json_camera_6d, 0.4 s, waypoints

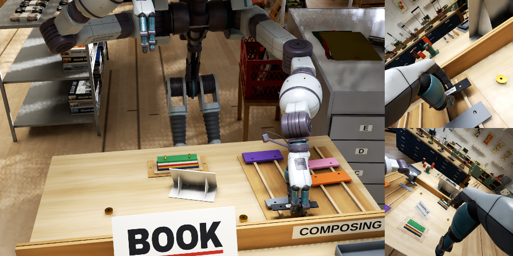R -152 -301 1570, 2 86 50, 17 49 -85, 119, tips 21 -14 152, 30 130 154, 6 130 155. L 324 243 1473, 1 87 50, -11 -49 86, 23, tips 21 -37 153, 30 -80 155, 6 -81 154. Base. Camera 1022, -2 -86 -50
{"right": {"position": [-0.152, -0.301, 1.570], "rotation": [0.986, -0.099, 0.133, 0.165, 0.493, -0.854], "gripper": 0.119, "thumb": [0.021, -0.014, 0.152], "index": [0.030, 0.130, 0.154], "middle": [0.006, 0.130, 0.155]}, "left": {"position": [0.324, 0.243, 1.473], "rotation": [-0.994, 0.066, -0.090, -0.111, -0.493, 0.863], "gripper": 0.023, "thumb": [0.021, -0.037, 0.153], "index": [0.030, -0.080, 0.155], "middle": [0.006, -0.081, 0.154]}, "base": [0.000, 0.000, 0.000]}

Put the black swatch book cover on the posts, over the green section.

{"right": {"position": [-0.152, -0.301, 1.571], "rotation": [0.986, -0.098, 0.134, 0.165, 0.493, -0.854], "gripper": 0.119, "thumb": [0.021, -0.014, 0.152], "index": [0.030, 0.130, 0.154], "middle": [0.006, 0.130, 0.155]}, "left": {"position": [0.268, 0.175, 1.484], "rotation": [-0.946, -0.150, 0.288, 0.325, -0.480, 0.815], "gripper": 0.009, "thumb": [0.022, -0.050, 0.149], "index": [0.030, -0.070, 0.152], "middle": [0.006, -0.075, 0.152]}, "base": [0.000, 0.000, 0.000]}
